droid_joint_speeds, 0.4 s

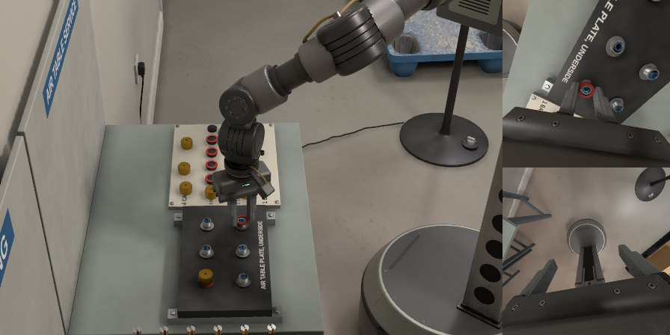R joints 122 10 -84 137 -73 29 -137, 310 -65 1236, 0 0 -100, 0 -100 0, 110. L joints 63 92 -103 73 -51 12 -136, 239 759 918, 0 0 -100, 52 85 0, 28. Torso joints 869. Camera -546 1775 2088, 47 -62 -63, -80 -60 1

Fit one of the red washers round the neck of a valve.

[0.00, 0.00, 0.00, 0.00, 0.00, 0.00, 0.00, 0.00, -0.05, -0.03, -0.04, -0.03, 0.08, 0.02, 0.02, 0.77, 0.000]
